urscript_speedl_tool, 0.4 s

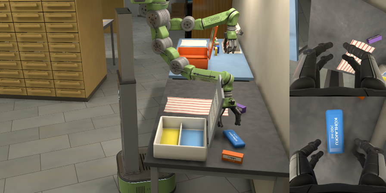R 448 861 1557, 5 91 -40, -99 -1 -16, 85, tips 18 -51 147, 18 50 147, -18 50 147, -18 -50 147. L 590 620 2196, 0 100 0, 15 0 -99, 25, tips 18 21 146, 18 -20 147, -18 -20 147, -18 20 147. Base. Camera 939, -1 40 92, 100 3 0

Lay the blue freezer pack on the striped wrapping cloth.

speedl(in_tool([-0.012, -0.016, 0.127, 0.00, 0.00, -0.03]), a=5) # right
rq_move(131) # right
set_thumb([0.000, 0.015, -0.001]) # right
set_index([0.000, -0.021, -0.001]) # right
set_middle([0.000, -0.021, -0.001]) # right
set_ring([0.000, 0.019, -0.001]) # right
speedl(in_tool([0.001, 0.001, 0.001, 0.00, 0.00, 0.00]), a=5) # left
rq_move(204) # left
set_thumb([0.000, 0.000, 0.000]) # left
set_index([0.000, 0.000, 0.000]) # left
set_middle([0.000, 0.000, 0.000]) # left
set_ring([0.000, 0.000, 0.000]) # left
set_base([0.000, 0.000, 0.000])
